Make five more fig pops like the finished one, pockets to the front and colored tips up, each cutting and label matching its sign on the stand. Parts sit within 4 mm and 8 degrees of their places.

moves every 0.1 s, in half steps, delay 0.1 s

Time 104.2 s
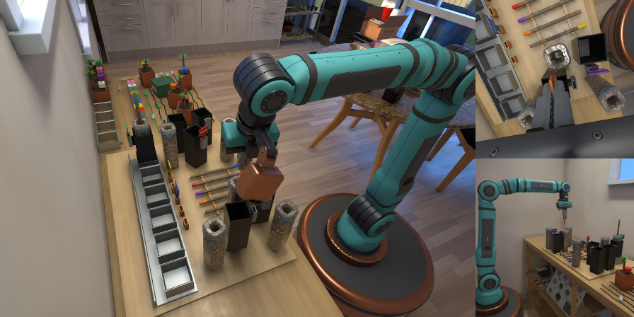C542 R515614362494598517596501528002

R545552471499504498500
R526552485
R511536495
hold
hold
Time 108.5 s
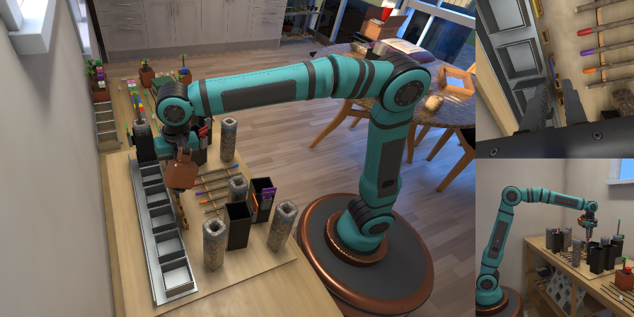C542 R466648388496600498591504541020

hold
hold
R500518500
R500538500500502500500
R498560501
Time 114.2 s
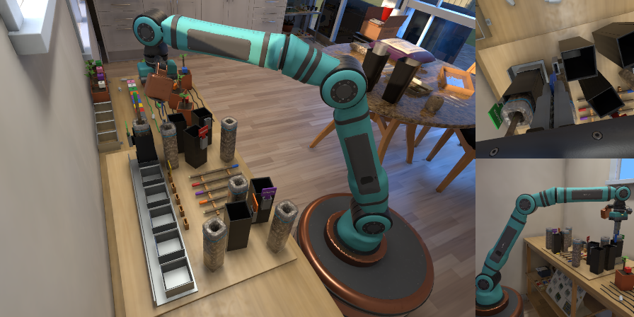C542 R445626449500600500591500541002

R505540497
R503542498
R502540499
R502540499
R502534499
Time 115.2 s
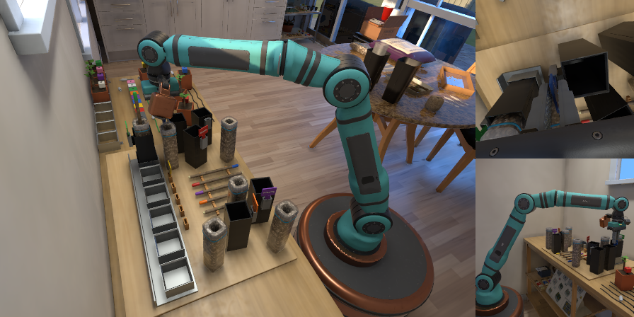C542 R445639449500600500591500541009

hold
hold
hold
R502472499
R502446499
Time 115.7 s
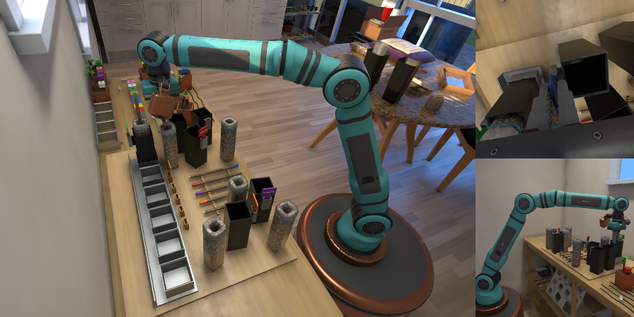C542 R445638449500600500591500541009

R502418496
R505412490503500501500
R508424468508500502500
R513446444515500505500
R522474409523500509500
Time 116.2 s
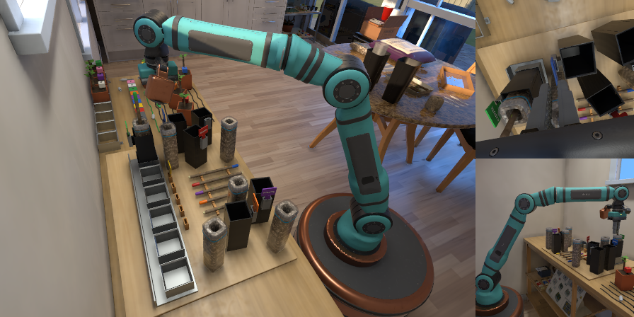C542 R446622445499600504591500541009

R527496387528500513511
R531520375530500514500
R530538378530500514500
R527556392526498511500
R523568411521498510500
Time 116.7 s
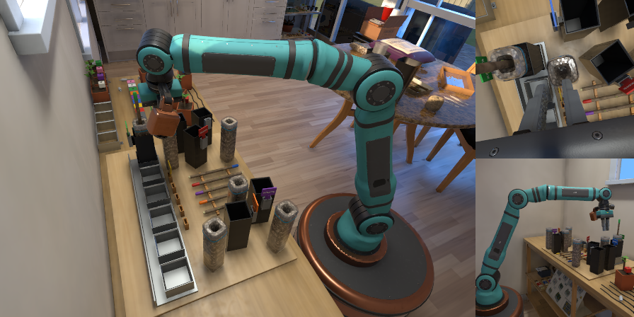C542 R452627420489596526591500541020

R515584442513498506500
R509592470
R503588491
R503572498498500501500
R503542501
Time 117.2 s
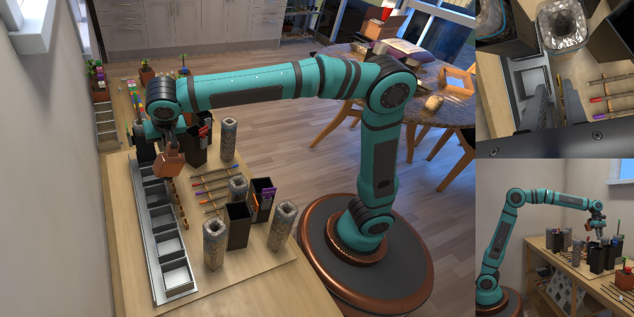C542 R454646412486594532591499541020

hold
hold
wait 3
R501498502
hold
R502498503
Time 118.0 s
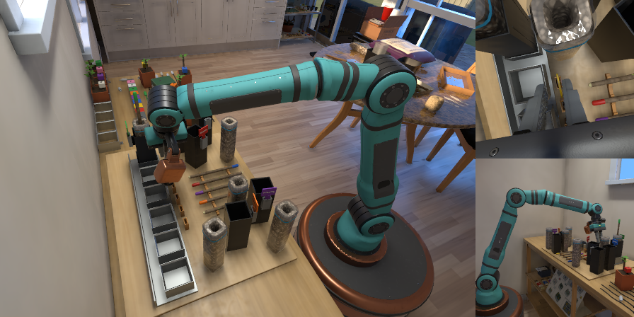C542 R454648412486594531591500541020

hold
hold
hold
R503518501
R507538503
R507560503498502501500
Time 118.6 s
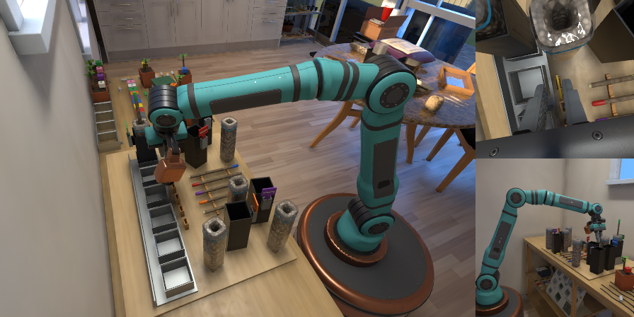C542 R454650412486594531591500541020

R507564503
R504560499
R503550501
R502530499
hold
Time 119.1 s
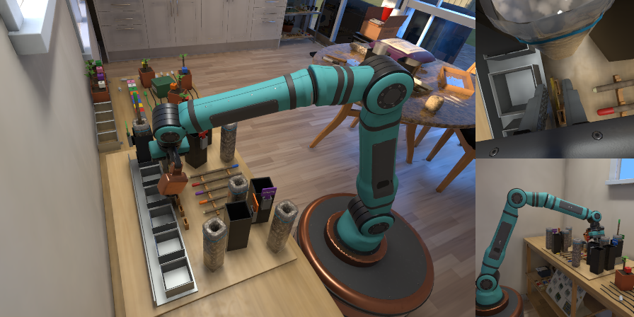C542 R455663413486594531591501540020

hold
hold
R501496502501500502480
hold
hold
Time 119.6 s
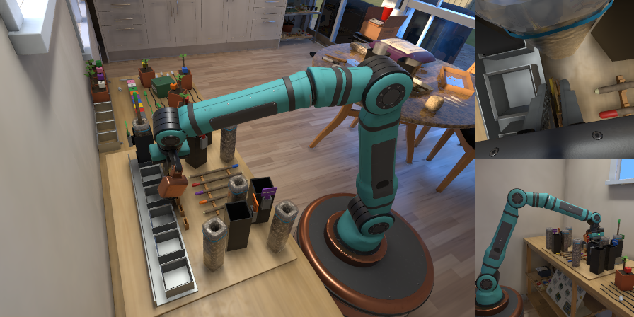C542 R455664413485594531591501540005

hold
hold
hold
R506476501
R506450501
R506412501
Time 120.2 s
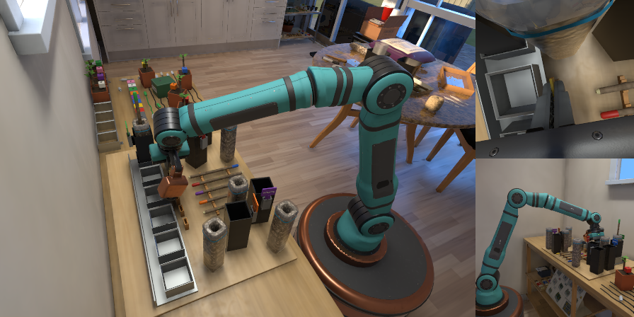C542 R454663412485594531591502541002

R504388502
R501370502
R500366500
R503366505500504500500
R509368511500510500500
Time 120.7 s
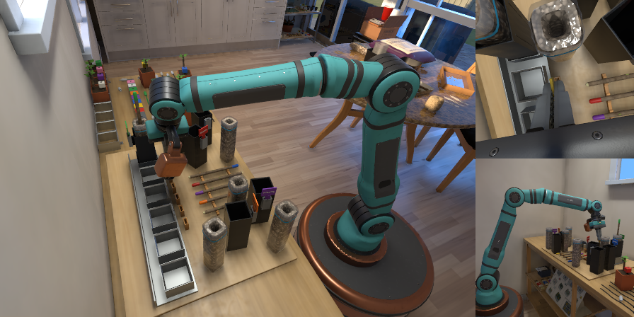C542 R455638413485594531591501541002

R517380527500520500500
R526396540502532499500
R538418559502548499500
R550436573502562499500
R562460591500578500500
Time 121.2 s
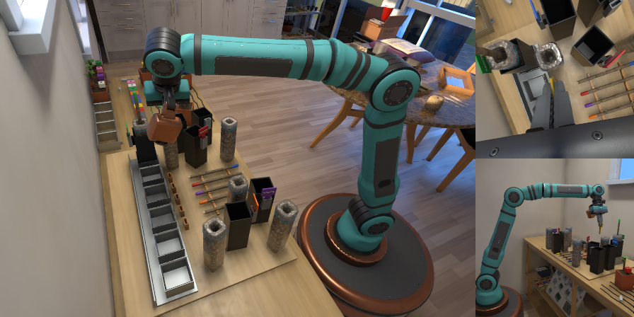C542 R460614420493594533598501519002

R570480605500590500500
R576500610501596497500
R575516608501596497500
R571526602501590497500
R564532592502582499500
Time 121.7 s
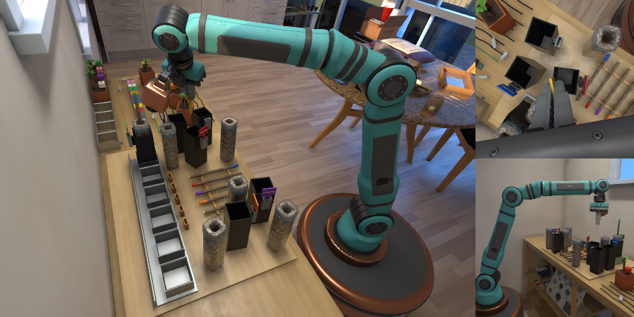C542 R475613443516594530588500452002

R554530572502566499500
R539528553502550499500
R524528530500530500500
R513532516
R507524503500504500500
